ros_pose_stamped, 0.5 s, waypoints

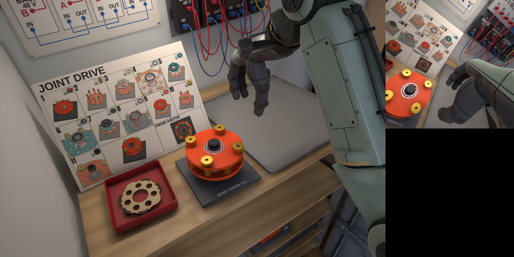R 521 -42 203, 0 0 -100, 99 -16 0, 59, tips 20 17 149, 31 95 150, 8 95 150, -13 49 80. Base. Camera 155 265 504, 72 -31 -62, -48 -87 -11
pose: {position: {x: 0.5213, y: -0.0420, z: 0.2032}, orientation: {x: 0.762, y: 0.647, z: 0.002, w: 0.001}}
gripper: {position: 0.0594}
thumb: {thumb_x: 0.0195, thumb_y: 0.0169, thumb_z: 0.1486}
index: {index_x: 0.0307, index_y: 0.0953, index_z: 0.1499}
middle: {middle_x: 0.0085, middle_y: 0.0954, middle_z: 0.1499}
ring: {ring_x: -0.0135, ring_y: 0.0486, ring_z: 0.0796}
base: {forward: 0.0000, left: 0.0000, turn_left: 0.000}

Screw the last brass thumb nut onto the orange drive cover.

finished: true
